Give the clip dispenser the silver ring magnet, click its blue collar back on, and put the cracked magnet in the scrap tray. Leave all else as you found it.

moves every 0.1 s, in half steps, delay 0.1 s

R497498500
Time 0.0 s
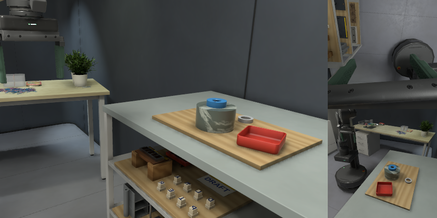C517 R430530396500600500429500429110e340489407

B502502501
B507506503
B514511507
B522517510
B529523513
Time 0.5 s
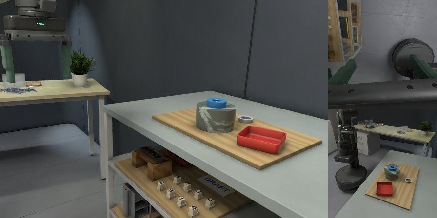C517 R435530398500600500430500428110e344489407

B535528516
B539532518
B544536520
B547539522
B550542524
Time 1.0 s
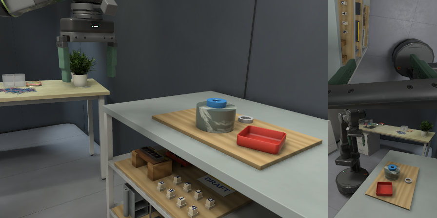C517 R459530405500600500434500424110e369489408

B552543525
B554544525
B554544525
B552543524
B550542523
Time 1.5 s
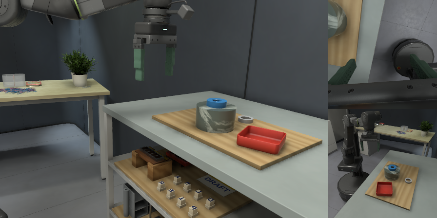C517 R500530420500600500443500418110e406489414

B548539522
B544536521
B540532519
B534528516
B529523513
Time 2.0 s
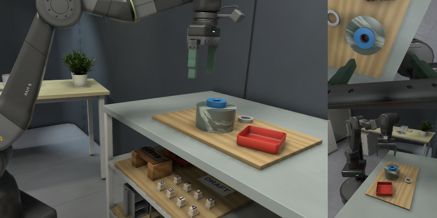C517 R530530435500600500449500414110e438489422

B522518510
B515512507
B508506504
hold
hold
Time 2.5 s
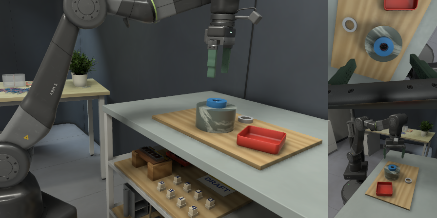C517 R541530441500600500452500412110e451489425

hold
hold
R500516497500500500462
R499534494
R501548493
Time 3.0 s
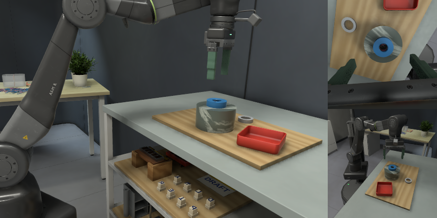C517 R541532441500600500452500412110e451489425

R501554493
R501546496
R500532497
R498516499
hold
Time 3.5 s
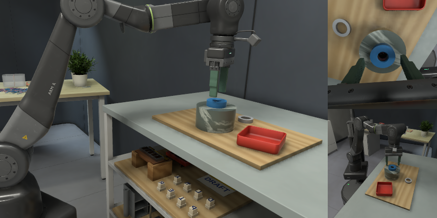C517 R542544440500600500452500412072e450488425

hold
hold
hold
R497498498
R494496498
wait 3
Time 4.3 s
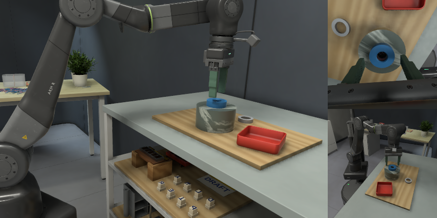C517 R541544439500600500452500412072e450488424

R498516499
R498530499
R498534499
R498530499
R498518499
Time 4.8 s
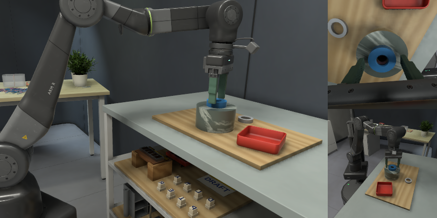C517 R541549439500600500452500412072e450488424

hold
hold
R498498499500500500473
hold
hold
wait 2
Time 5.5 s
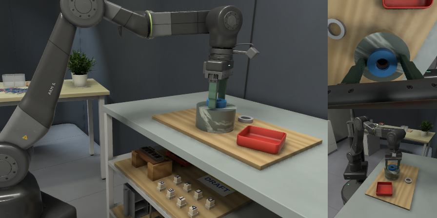C517 R541552439500600500452500412072e450488424

hold
hold
R496494499
R496488499
R496482499
R496474499
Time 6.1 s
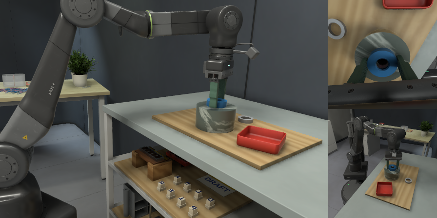C517 R541552439500600500452500412057e450488424

R500478500
R498476499
R498484499
hold
R498498499
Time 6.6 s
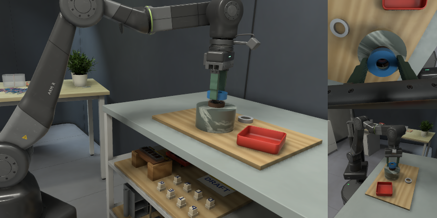C517 R541546439500600500452500412057e450488424

hold
R494498501
R482498514
R463498527
R444500542
R431506555
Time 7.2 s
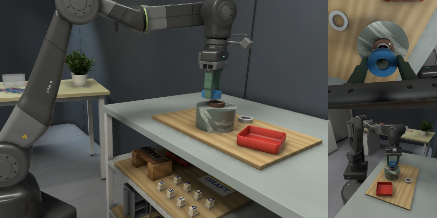C517 R536546444500600500452500412057e447487425

R426518559
R432534554
R452558536
R474576517
R491570505
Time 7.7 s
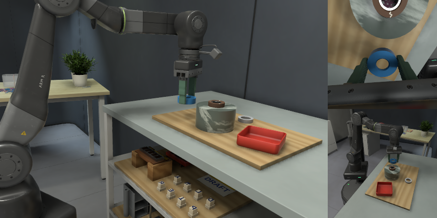C517 R520557457500600499452499412057e435482426

R497554500
R498536499
R498522499
hold
hold
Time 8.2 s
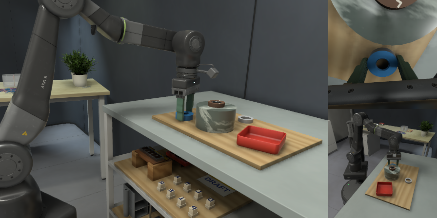C517 R520568457500600500452500412057e436483427

R498498499
hold
R498498499501500498515
hold
R498498499500500500500
hold
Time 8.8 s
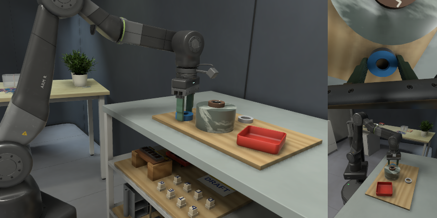C517 R520568457500600500452500412057e436483427

hold
hold
R498496499
R498476499
R500450497
R506424492
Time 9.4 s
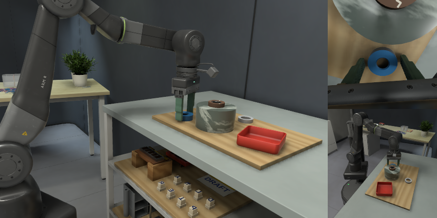C517 R520566457500600500452500412072e436483427

R518412484
R539420467
R557442450
R570470440
R571488439
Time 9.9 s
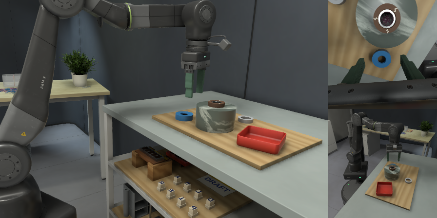C517 R528547451500600500452500412072e439483425

R557498450
R537500466
R516500482
hold
hold
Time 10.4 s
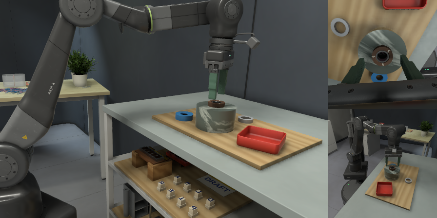C517 R541545439500600500452500412072e450488424

R497498500
R497500500
R497512500
R498524499
R498528499
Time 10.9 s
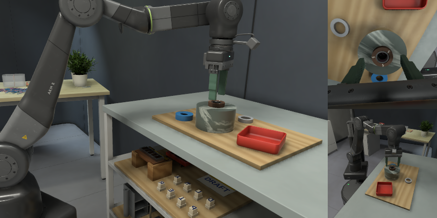C517 R541547440500600500452500412072e450488424

R498524499
R496514499
hold
hold
hold
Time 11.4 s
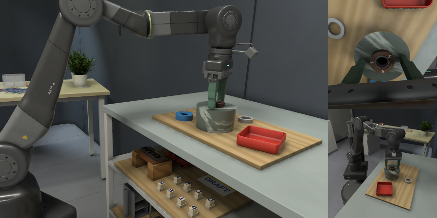C517 R541552439500600500452500412072e450488424

R498498499500500500470
hold
hold
hold
hold
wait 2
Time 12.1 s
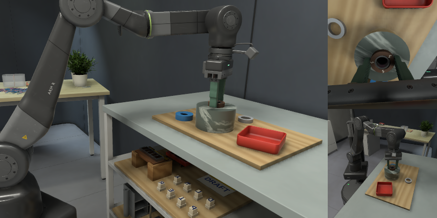C517 R541552439500600500452500412047e450488424

hold
R498494499500500500493
R498474499500500500504
R502452494
R523450467
R547464437
R561482419
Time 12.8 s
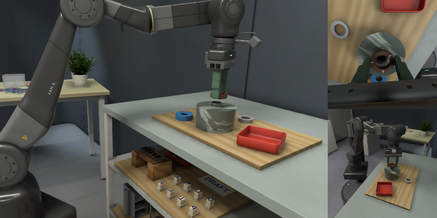C517 R543544437500600500452500412047e452489424

R565494414
R565506414
R563518417
R547544433
R531568453
